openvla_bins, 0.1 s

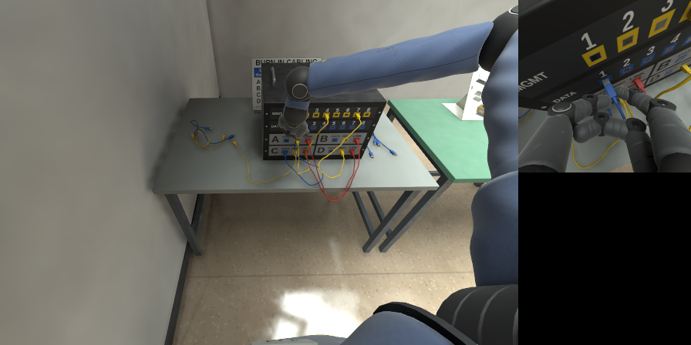R 138 -173 948, 10 4 99, 88 46 -10, 0, tips 0 0 169, 15 26 178, -15 -24 120. Base. Head -14 46. Camera 1572, 0 -69 -73

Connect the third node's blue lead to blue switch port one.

128 127 128 128 127 129 0 128 128 128 128 128 128 128 128 128 128 128 128 128 128
